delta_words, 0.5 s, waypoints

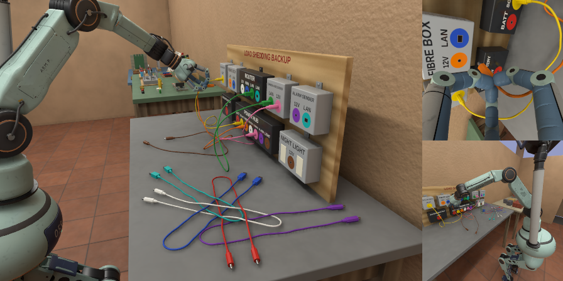R -26 214 1207, 75 64 18, -66 73 15, 2, tips 0 -6 130, 9 4 133, -9 4 133. Base. Camera 424, -1 35 93, 100 4 0

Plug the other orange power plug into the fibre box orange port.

R right 46 up 3 away 34 tipnear 1 ccw 13 tipright 5 close 2t500503498i489495491m511495491
